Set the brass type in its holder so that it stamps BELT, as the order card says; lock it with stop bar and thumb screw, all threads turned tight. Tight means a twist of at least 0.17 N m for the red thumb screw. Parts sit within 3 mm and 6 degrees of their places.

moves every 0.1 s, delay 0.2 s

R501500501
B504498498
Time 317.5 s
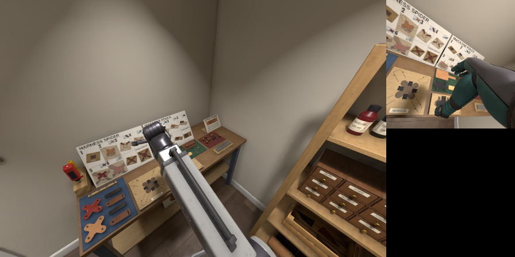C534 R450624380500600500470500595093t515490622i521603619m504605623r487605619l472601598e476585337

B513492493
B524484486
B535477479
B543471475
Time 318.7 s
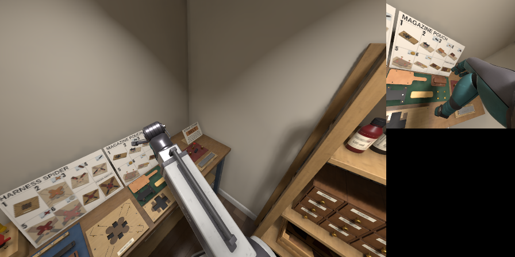C534 R450625379500600500470500595093t515490622i521603619m504605623r487605619l472601598e476585335

hold
hold
hold
hold
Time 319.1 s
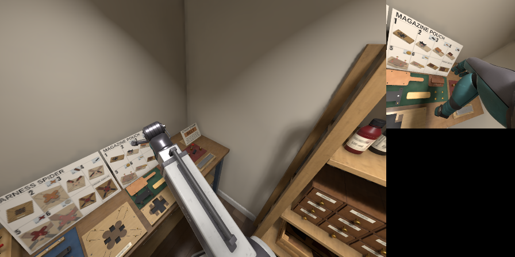C534 R450624380500600500470500595093t515490622i521603619m504605623r487605619l472601598e476585337

Ri499500500m500496501r500499500
Ri497500500m500479500r500485503l500495503
Ri496500500m501449487r500456498l502473507
Ri495500500m502442471r503435474l506447497
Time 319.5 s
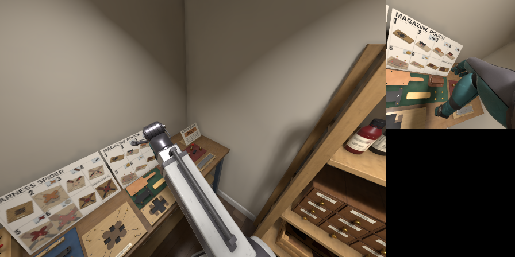C534 R450624380500600500470500595093t515490622i520603619m504599624r487602620l472601599e476585337

Rm502457469r504444459l509441476
Rr503470466l507460470
Rm501494492r502491479l504483476
Rm500496493r500498495l502495491
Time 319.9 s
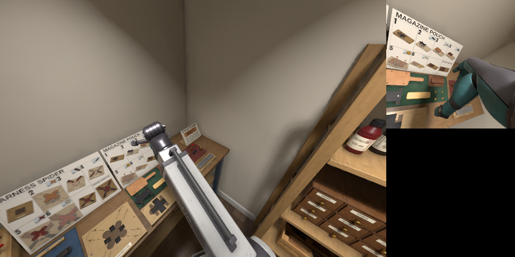C534 R450624380500600500470500595067t515490622i515603619m506540594r491534587l479538585e476585337

R501501502t500501500i500499500r500499495l502497493
R504505507500497500500t500505500i500496501r500499497l502498495
R507511513500494500500t500508500i500493502
R512519521500491501500t500511500i500491503
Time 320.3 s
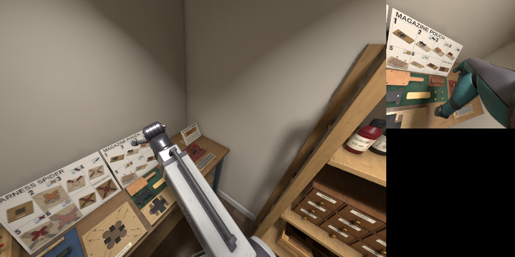C534 R451625381501600500468500595062t515492622i515602619m506537587r491532579l481532572e477585338

R516525526500488501500t500510499i500490502r500500499
R519529531500486500500t500511494i500489495
R520533535500484500500t500511488i500489489
R521535537500483500500t500509487i501490484
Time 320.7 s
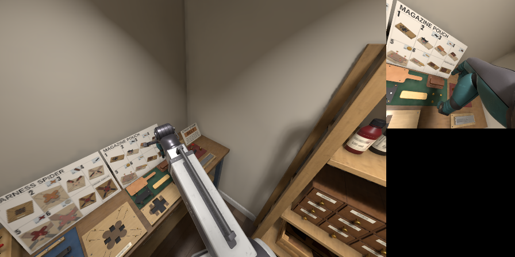C534 R458637392500600500450500587040t515507619i515587620m506536587r491531578l481532570e484593348

R521535537500483500500t501509489i501490488
R521535537500484500500t501509493i501490494
R521534537500484500500t501510495i501490498
R521534536501483500500t501510497i501494499
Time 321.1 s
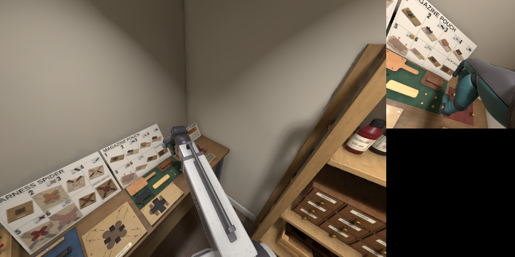C534 R466652408501600499430501572021t516519606i517575606m506536587r491531578l481532570e494605365

R521535536501483501500t501504499i501495500
R521535536500484501500i500499500
R521535536500484500500t500502499i500495498m500500499r500500498l501500499
R521535536500483499500t500499500i500499500m501500500r500500499l501500500
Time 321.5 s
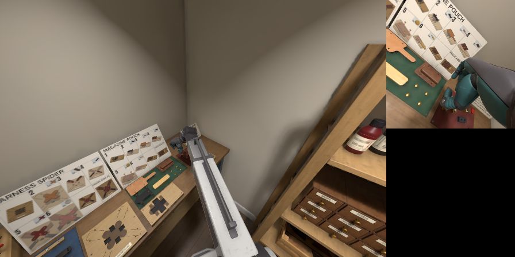C534 R473665421500600500416500555013t517525604i518570606m506536587r491531578l481532570e504617385

R520534536500483500500t500502500m501500500
R520534536500483500500t500503499i500497499m500500499l501500500
R520534534500484500500t500500501i500501500m499500500l500501501
R519533533501485500500t500500501i500501500
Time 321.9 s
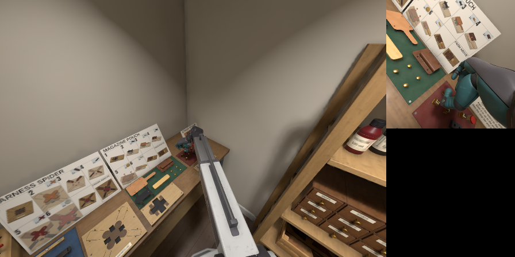C534 R482679436500600499405500532010t517527604i518568605m507536586r491531578l482532570e512629406

R517528529501486500500t500499501m500500501
R513522523500489500500
R510516517500492500500
R505509509
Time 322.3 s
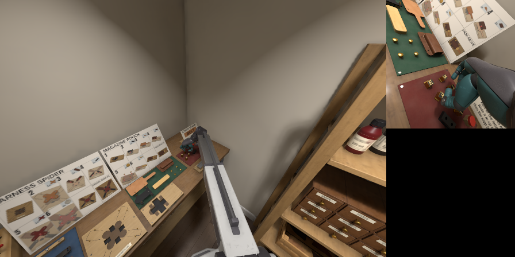C534 R489692448500600500401500512010t517527604i518569605m506536587r491531578l481533570e519640424

R502503503500499499500
hold
R500499500
hold
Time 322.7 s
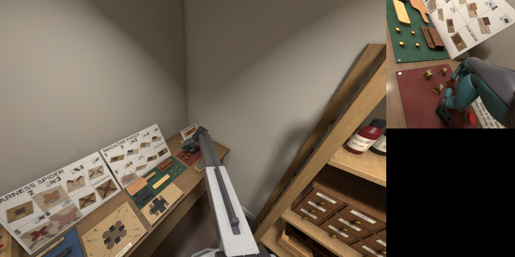C534 R491694450500600500400500508010t517527604i518569605m506536587r491531578l481533570e520642427

hold
hold
R500500501
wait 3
R504508496
R507517492500500501500t500502499i500499500
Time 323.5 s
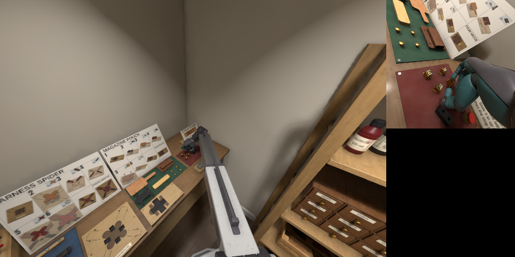C534 R490694450500600500400500508010t517527604i518569605m506536587r491531578l481533570e519642427

R506522494t500505500i500495500
R502521498
R500512500i500495499
R500504500t500502500i501495499
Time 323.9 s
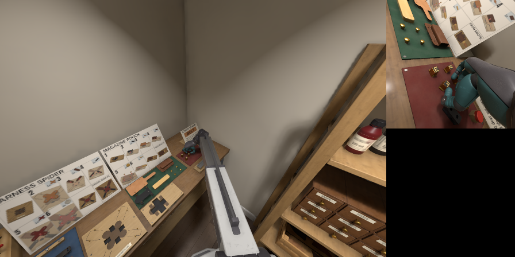C534 R492701448500600500400500508006t517530604i518566605m506536587r491531578l481533570e521649425

Ri501495499
Rt501502499i501495499
Rt500499499i500499499l501500500
Rt501503498i501497498m500499497r500499497l501499498
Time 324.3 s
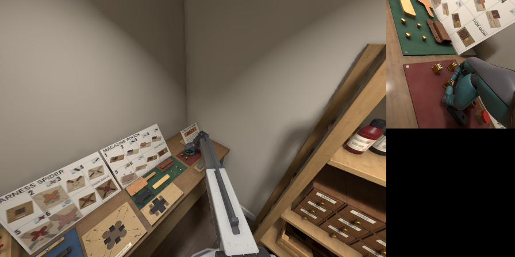C534 R492703448500600500400500508001t517532604i519561605m506536587r491531578l481533570e521650425

Rt501506496i501494496m500498496r500499496l502499496
Rt501507497m500498496r500499496
Rt500508497i501492496m500498496r500499496l502500496
Rm500498496r500499496l502500496
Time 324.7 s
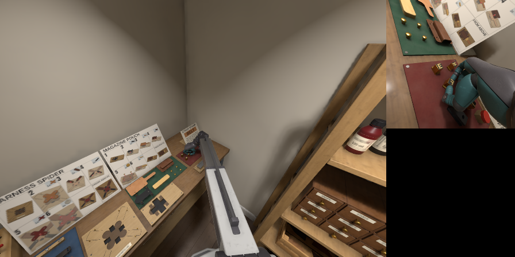C534 R492703448500600500400500508000t518533604i519560604m506535584r491531575l482532568e521650425

R500499500m500498496r500499496
R500492501t501507496m500499496r500499496l501499496
R500485501m500499496r500499496l500499496
R502481499m500499496r500499496
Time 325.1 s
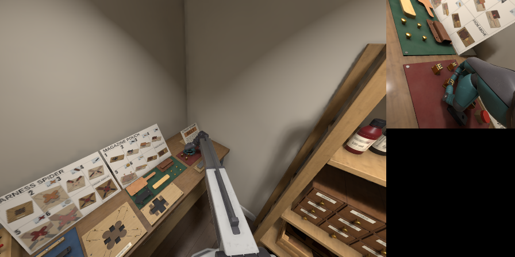C534 R492703448500600500400500508000t517534604i519560604m507533579r492530572l483531563e521649425

R503482498m500499496r500499496l501500497
R505489496m500499496r500500496
R507497495
R509505494m500500497r500500497l500501499
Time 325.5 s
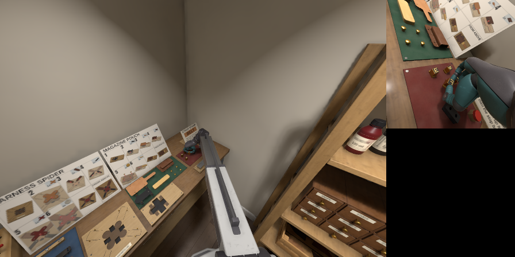C534 R493695448500600500400500508000t518534604i519560604m507532575r492528567l483530558e522643424

R509511494
R506514496
R502514498m500501498r500501498
R500512500
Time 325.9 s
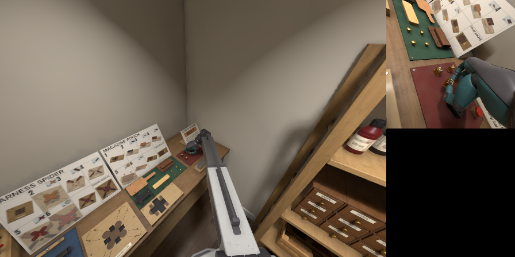C534 R497699445499600500400500508000t518534604i519560604m507531571r492528565l483531556e525647422

R500510500t500505497i501494497m500501499
Rt500502499i500498499m500500501r500499500
R500500500t500499500i500501500m500499501
hold
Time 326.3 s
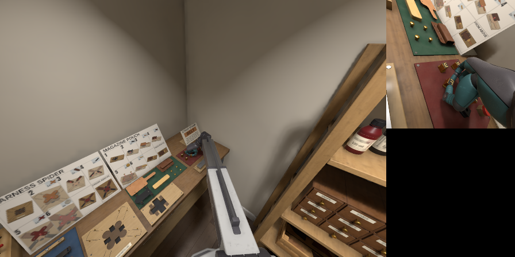C534 R497703445500600500400500508000t518534604i519560604m507532570r492529564l483531556e525650422

Rt500498500
Ri500501500
Rt500496501i499503500
Rt499493500i499507501m500501505r500500503l500500502
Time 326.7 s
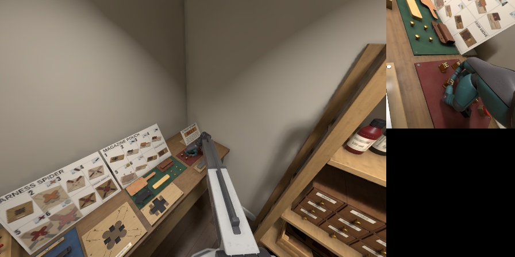C534 R497703445500600500400500508000t518532605i518562604m507531571r492528565l483531556e525650422

Rt500495500m500502509r499501506l500499506
Rt500498499m500503512l499500510
R500499500i500501500r499503507l500500505
R500493501m499503507r500502506l500501508
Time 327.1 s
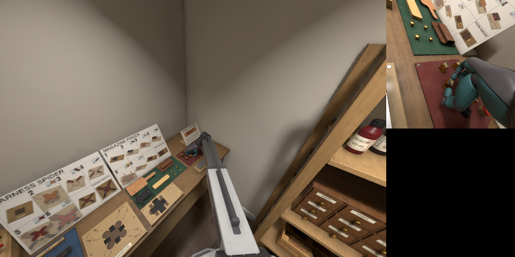C534 R497703445500600500400500508009t517526605i518568605m507533577r492528569l483531560e525650422

R500487501500501500500m499501503r500502505l500501506
R497484504500506499500m500501503l500501506
R492484508500511499500m500501502r500501502l500501502
R486488513500519500500l500501502
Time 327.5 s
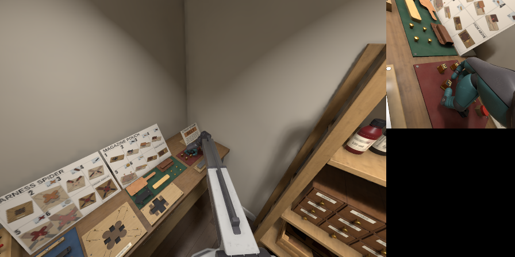C534 R496699445500600500400500510010t518527604i518569605m506535585r492531577l482531569e525646421

R481493518501526500500
R475495524501533500500
R473496525501536500500
R482497517501524500500
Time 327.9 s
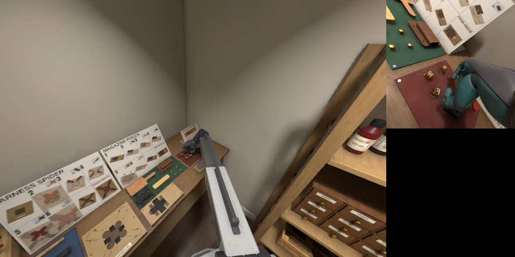C534 R488695453501600500411501546010t518527604i518569605m506536586r492532579l482532571e516642419

R493498507501509500500
hold
hold
R500509497501500501500
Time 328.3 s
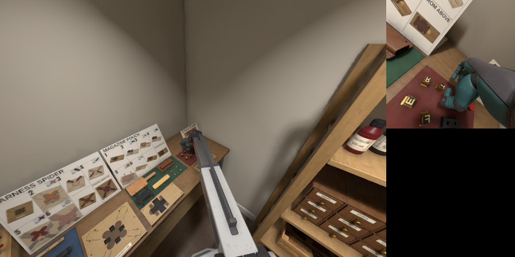C534 R483694457501600499423501564010t518527604i518569605m506536586r492532579l482532571e510642418

R499519495t500502500i500498500
R499523496t500505500i500495500
R500521499
R501513501i501495499
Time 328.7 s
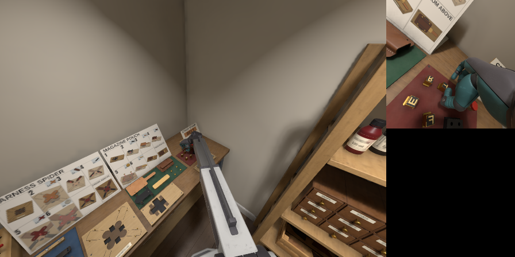C534 R483700456500600500423500564008t518528604i518567605m506536586r492532579l482532571e510647416

Ri501495499
Rt500501500i501495499
Rt500502500i501495499
R500500500t500500499i500499499
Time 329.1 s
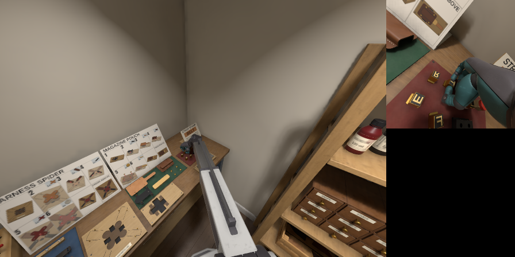C534 R483703456500600500423500564002t518532604i519562605m506536586r492532579l482532571e510650416

Rt500502498i500497498m500500499r500499498l501500499
R500500500t501505497i501495497m500498496r500499496l501499496
Rt501507496i501493496l502499496
Rm500498496r500499496l502499496
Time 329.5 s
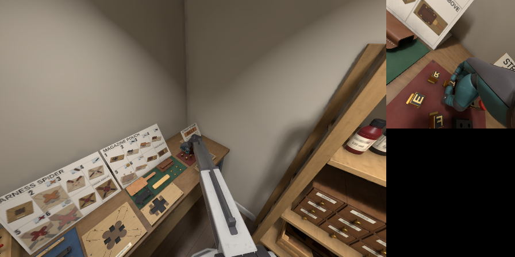C534 R483703456500600500423500564001t518532604i519560604m506536586r492532578l482532570e510650416

Rt500508497i501491496m500498496r500499496l502500496
R500498500m500498496r500499496l501499496
R500492500t500507496m500499496r500499496l501499496
R501485501m500499496r500499496l500499496
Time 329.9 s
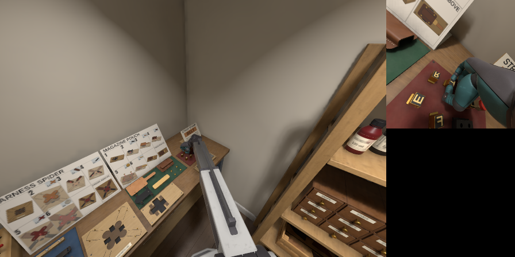C534 R483703456500600501423500564000t518534604i519559604m506533580r492530573l484531564e510650416

R502482501m500499496r500499496
R503482502m500499496r500499496l500500498
R504489503m500499496r500499496l501501498
R506497504
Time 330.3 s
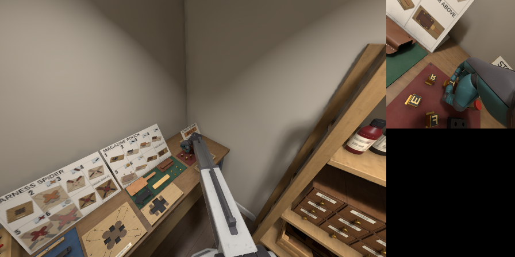C534 R484696456500600501423500564000t518534604i519560605m507532575r492529569l483530559e510644416

R508505505i502491495m500500497r500500496l500501499
R509511505
R506514503
R502514501t500507495m500501498r500500497
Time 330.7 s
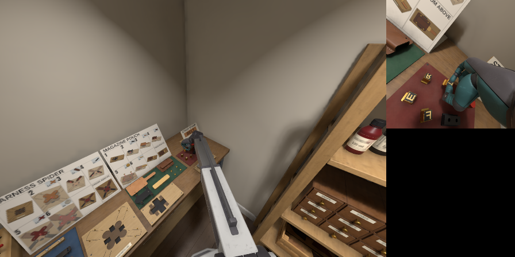C534 R486697457500600501423500564000t518534605i519559604m507531572r492528566l483531557e513645418

R500512501
R500510501t500506497i501494497r500500498
Rt500502499i500498499m500500501r499500500
R500507500499500500500t500499501i500499500r500500501
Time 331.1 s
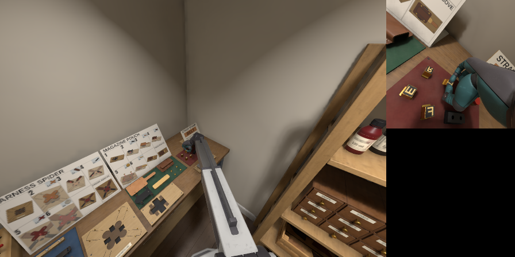C534 R487701458500600501423499564000t518534604i519559604m507532570r492528564l483531557e513649419

Ri500500501m500499501
Rt500498501
Rt500497501i500500501
Rt500496501i499502500
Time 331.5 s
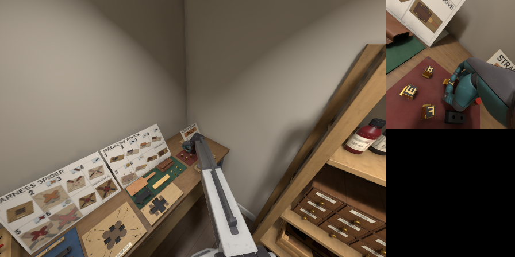C534 R487702458499600500423499564000t518534604i519561605m507532571r492528565l483531557e513649419

R501502500t500492501i499507500m500501505r500500503l500500503
Rt499491500i499509500m500502509r499501506l500499505
Rt499496499i499505500m500502509l500501509
Rt499501499m500503509l500500505
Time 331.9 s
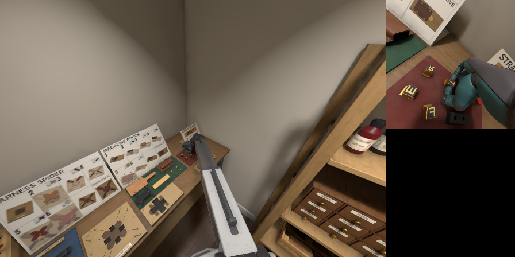C534 R487703458500600500423500564006t518527605i518566605m507532573r492528567l483531559e513650418

Ri500499500m500503507r500501503l500501503
R500496501i500499500r500501503l500500502
R500490501m500501503r500501503
R500485500500501500500r500501503l500501502
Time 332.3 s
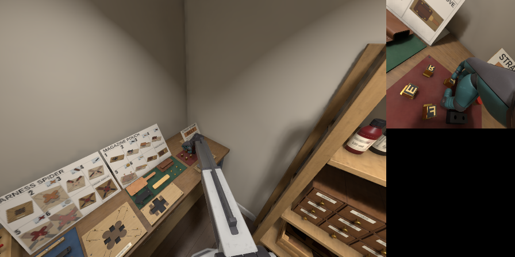C534 R487703458500600500423500564011t517526604i517569605m507535584r492530573l482531564e513650418

R501483500500503500500r500501503l500501502
R501486500500506500500l500501505
R500493500500509500500m499501501
R500498500500516500500
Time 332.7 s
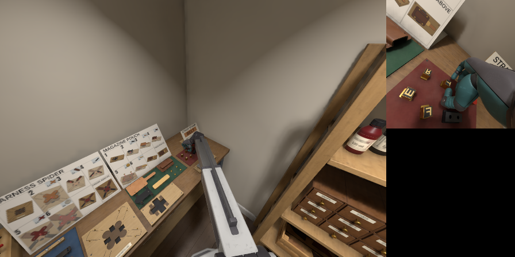C534 R487697458500600500425500566010t517527604i517569605m507536586r492531577l482532567e513644417

R501500499500525500500
R501500498500532499500
R501500498500535499500
R501500499501537500500
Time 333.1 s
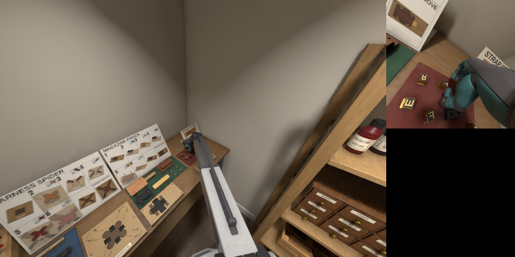C534 R488696457500600499453501588011t517527604i517569605m506536587r492532578l482532570e508643410

R502500499501537500500
R501500498500536499500
R501501498500537499500
R501500499500536499500
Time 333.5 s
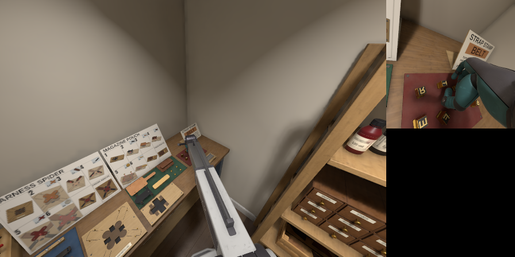C534 R488696457499600500499500600011t517527604i517569605m506536587r492532578l482532570e497643405

R501498499500535499500
R502496499500531499500
R501495499500524499500
R501496500499515499500
